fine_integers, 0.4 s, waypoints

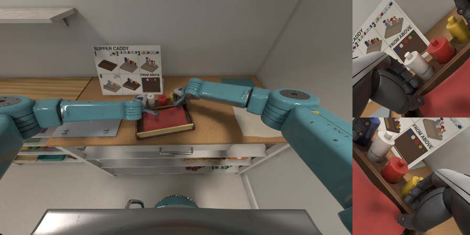R 619 -11 876, 7 4 -100, 91 40 8, 22, tips 15 28 124, 21 66 125, 4 65 126. L 580 167 876, 25 3 -97, -96 -13 -25, 18, tips 15 -30 124, 21 -63 125, 4 -63 125. Base. Head 0 52. Camera 142 0 1359, 62 0 -79, 0 -100 0
61898,-1077,87602,16938,25985,1052,2240,1534,2821,12444,2135,6575,12540,397,6546,12552,57971,16684,87620,-22150,19363,-2484,1791,1535,-3018,12446,2095,-6293,12508,418,-6325,12521,0,0,0,17,9070

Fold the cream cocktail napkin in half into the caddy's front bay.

54701,-3744,89584,17266,26587,-616,2224,1518,2795,12375,2137,6554,12535,400,6553,12549,50507,16646,89595,-23929,20943,584,1794,1540,-3014,12448,2092,-6300,12507,421,-6306,12513,15,-12,0,-2,9075
